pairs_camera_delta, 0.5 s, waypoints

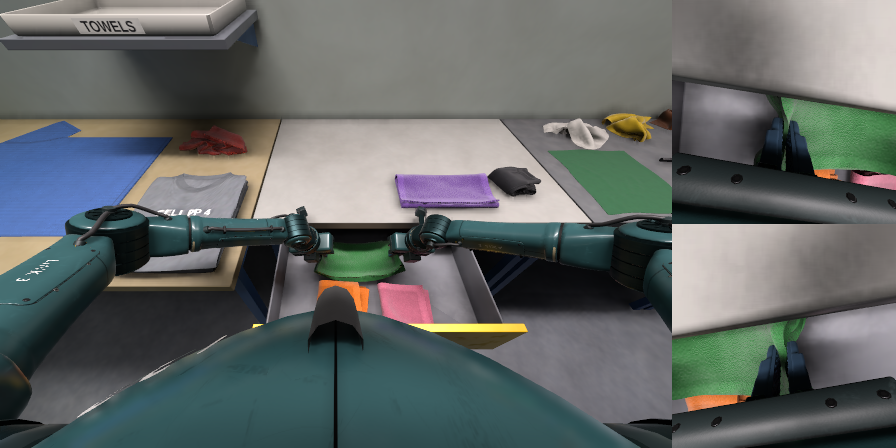R 177 88 726, -22 34 91, 97 8 21, 10. L -41 89 725, 23 35 91, 97 -9 -22, 6. Base. Head 0 50. Camera 1309, 0 -64 -77

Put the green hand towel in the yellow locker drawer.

R: position x=+4 y=+11 z=+14 rotation rx=+0.0 ry=+1.3 rz=-0.5 grip=-5 | L: position x=-3 y=+12 z=+14 rotation rx=-0.1 ry=-1.3 rz=+0.1 grip=-2
